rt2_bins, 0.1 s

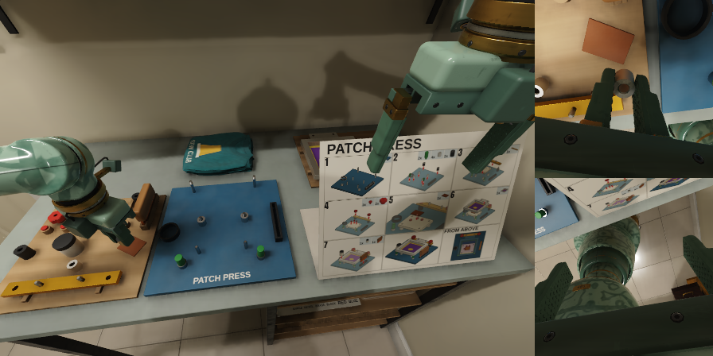R 374 -186 325, 0 -1 -100, 1 -100 1, 110. L 399 316 81, 0 1 -100, -25 -97 -1, 19. Base. Camera 174 2 492, 71 1 -71, 2 -100 0

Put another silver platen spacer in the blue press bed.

0 128 128 128 128 128 128 0 128 109 128 128 128 128 224 128 128 128
